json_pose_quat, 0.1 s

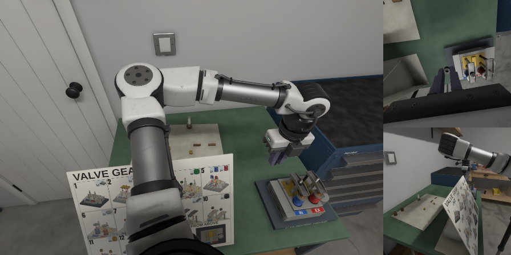R 544 -311 193, 1 0 -100, 0 -100 0, 14. Base. Camera 252 -11 658, 71 -10 -70, -13 -99 0
{"arm": {"position": [0.544, -0.311, 0.193], "rotation": [0.002, -1.000, -0.002, -0.003], "gripper": 0.014}, "base": [0.000, 0.000, 0.000]}

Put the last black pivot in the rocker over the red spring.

{"arm": {"position": [0.522, -0.362, 0.196], "rotation": [0.000, -1.000, -0.002, -0.003], "gripper": 0.012}}
